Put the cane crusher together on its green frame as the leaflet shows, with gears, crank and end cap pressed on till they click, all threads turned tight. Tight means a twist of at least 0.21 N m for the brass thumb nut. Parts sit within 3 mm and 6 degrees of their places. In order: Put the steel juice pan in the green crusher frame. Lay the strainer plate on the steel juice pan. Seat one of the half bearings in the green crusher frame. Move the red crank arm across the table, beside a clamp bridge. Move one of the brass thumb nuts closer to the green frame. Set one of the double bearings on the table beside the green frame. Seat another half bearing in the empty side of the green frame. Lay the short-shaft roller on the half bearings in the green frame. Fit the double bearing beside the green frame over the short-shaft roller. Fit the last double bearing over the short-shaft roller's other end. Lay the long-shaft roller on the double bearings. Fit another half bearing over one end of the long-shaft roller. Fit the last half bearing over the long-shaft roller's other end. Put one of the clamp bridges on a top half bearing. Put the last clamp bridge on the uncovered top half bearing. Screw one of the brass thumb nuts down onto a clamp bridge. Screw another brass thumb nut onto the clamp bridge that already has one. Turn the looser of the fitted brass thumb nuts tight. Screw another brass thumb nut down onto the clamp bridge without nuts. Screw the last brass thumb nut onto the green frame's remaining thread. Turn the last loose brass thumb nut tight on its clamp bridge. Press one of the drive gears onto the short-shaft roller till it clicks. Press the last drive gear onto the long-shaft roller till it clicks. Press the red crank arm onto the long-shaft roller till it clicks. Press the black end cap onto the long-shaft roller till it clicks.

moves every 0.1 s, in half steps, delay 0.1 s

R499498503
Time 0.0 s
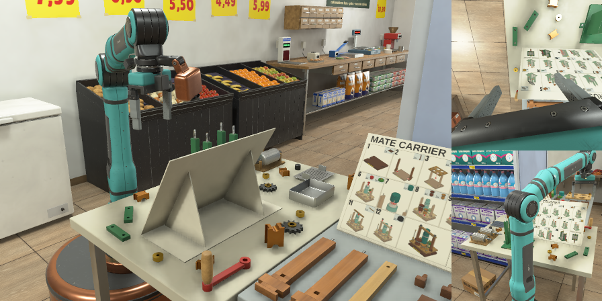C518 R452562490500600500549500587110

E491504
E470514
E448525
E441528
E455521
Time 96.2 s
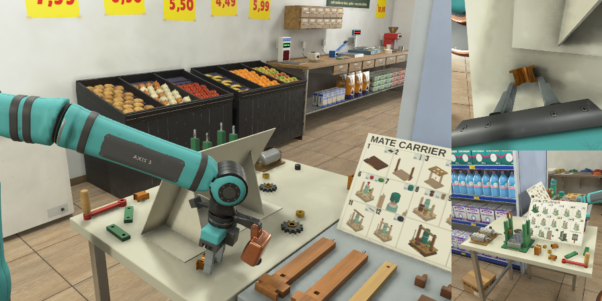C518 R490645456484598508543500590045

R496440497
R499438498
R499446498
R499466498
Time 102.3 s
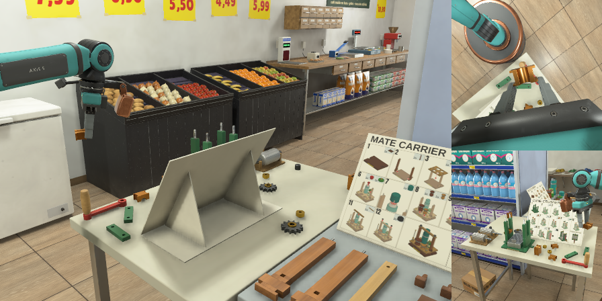C518 R396581528483598494465500594045

B508541443
B509544439
B510547434
B511551430
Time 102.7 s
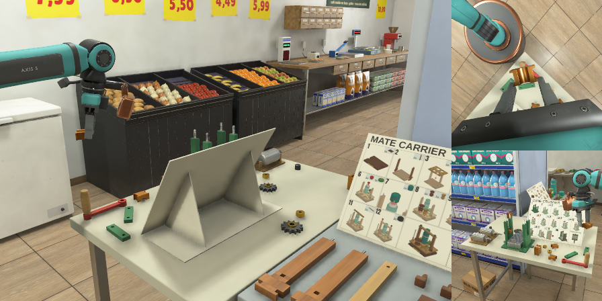C518 R397581527482598497481500598045

B511553426
B512555423
B512557420
B513560417
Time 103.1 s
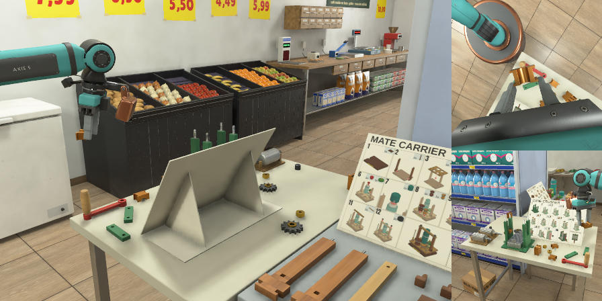C518 R399581526482598501502500600045

B514562414
B515563412
B515564410
B514564409
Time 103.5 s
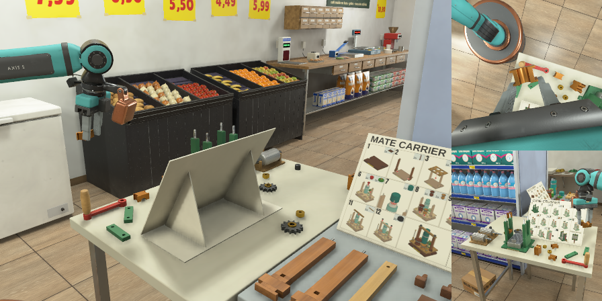C518 R400581524483598505527500596045

B515565409
B515565409
B515565408
B515565409
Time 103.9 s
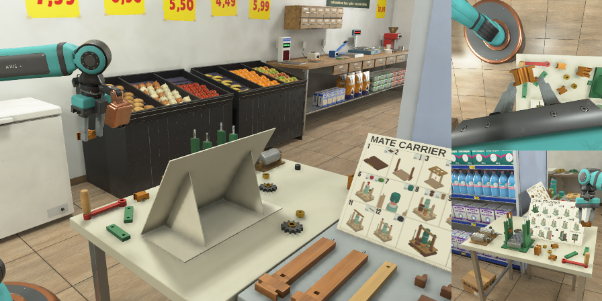C518 R401581522484598509551500586045

B515565410
B514564411
B514562413
B514560415
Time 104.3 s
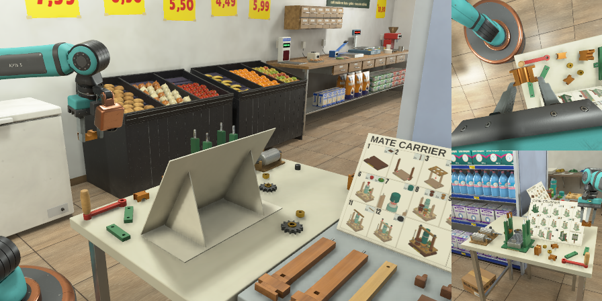C518 R401581519487598513571500571045

B513559417
B512557420
B512555424
B512552428
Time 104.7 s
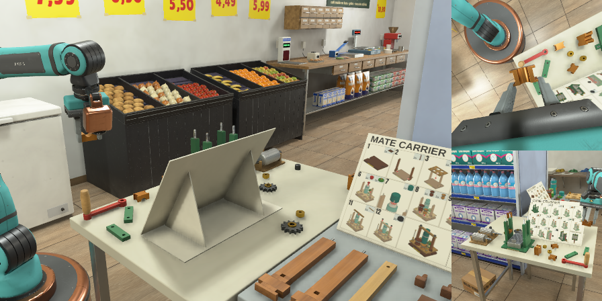C518 R400581517491598515585500552045

B511549431
B509546435
B508543440
B508539445
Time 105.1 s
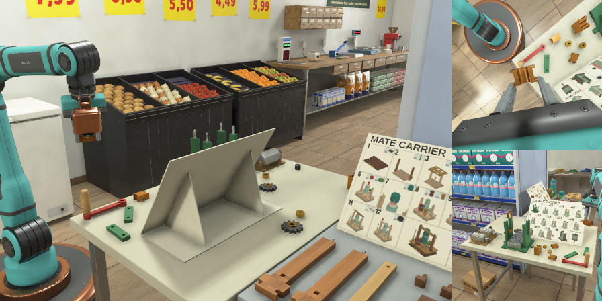C518 R400581515494598517594500535045

B507536450
B506532456
B505528461
B504524467
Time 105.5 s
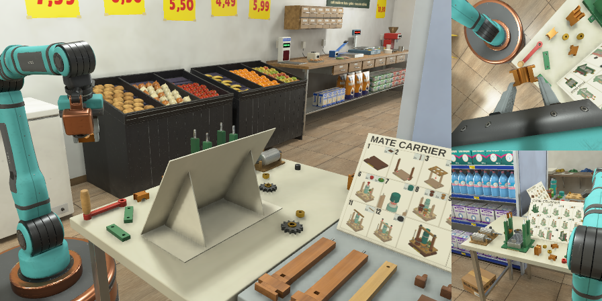C518 R399581514496598518598500522045

B503520472
B503516478
B502511484
B501506491
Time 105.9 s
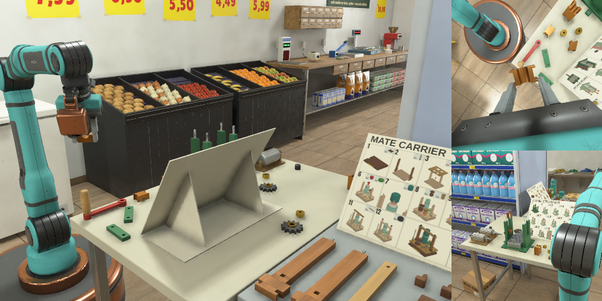C518 R399581514498598518599500514045

B500503497
B500504499
B499508498
B499513496
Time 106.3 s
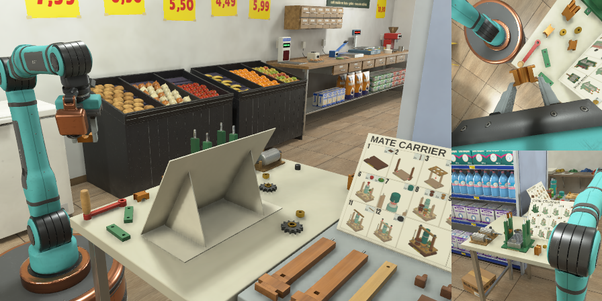C518 R399581514498598518599500513045

B498518495
B498523494
B497528492
B497533490
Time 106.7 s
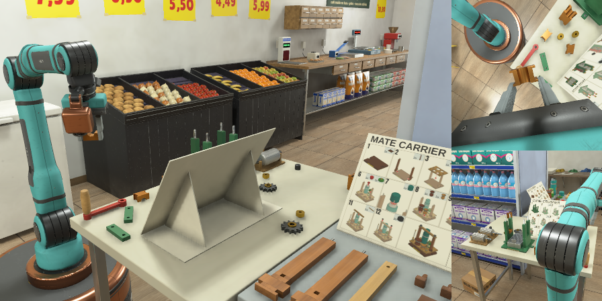C518 R402581520498598518599500512045

B496538489
B496543488
B496547487
B495551485
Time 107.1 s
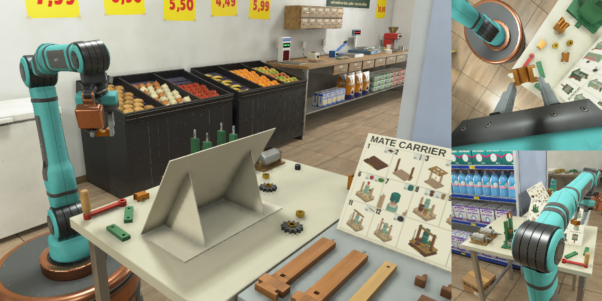C518 R408581531499598518600500508045

B495555484
B495559483
B495563482
B494566481
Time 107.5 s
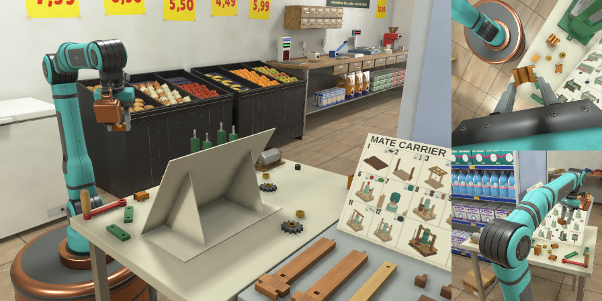C518 R417581546500598518600500504045

B494568480
B494570480
B494573479
B493575479
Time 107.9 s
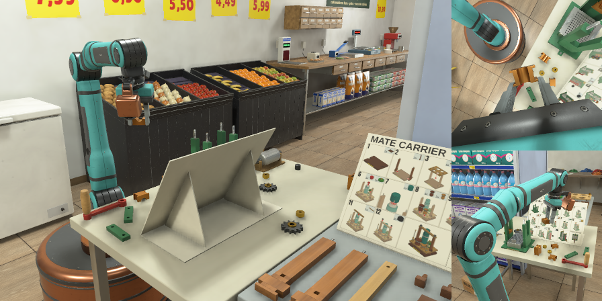C518 R429581565501598518600500498045

B493577478
B494578477
B494579477
B493580477
